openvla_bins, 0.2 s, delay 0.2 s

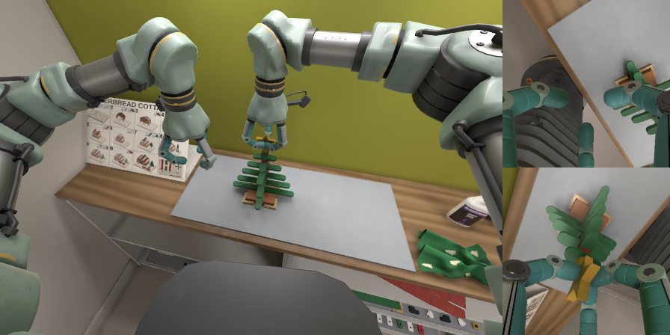R 36 -54 532, -1 70 71, -23 69 -68, 6, tips 0 -15 132, 6 7 129, -6 7 130. L -134 -17 498, 0 69 72, 22 -70 68, 42, tips 0 29 132, 25 -14 132, -25 -15 132. Base. Camera 567, 0 -69 -72

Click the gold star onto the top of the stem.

128 130 130 128 128 128 0 128 128 128 128 128 128 128 128 128 128 128 128 128 128 128 74 128 128 128 128 128 128 128 128 128 128 128 128
